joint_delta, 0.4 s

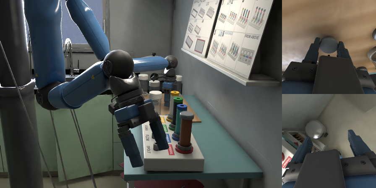R joints 42 -5 127 -1 -93 1, 376 -485 178, 34 -32 -88, -68 -73 0, 94. L joints 9 21 73 0 -94 -37, 561 289 43, 0 0 -100, -47 -88 0, 46. Torso joints 800. Base. Camera 310 -1028 486, 7 96 -28, 100 -7 2

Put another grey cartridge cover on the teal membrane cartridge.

R500501499500500500500 L449520590500397536495 B500500500
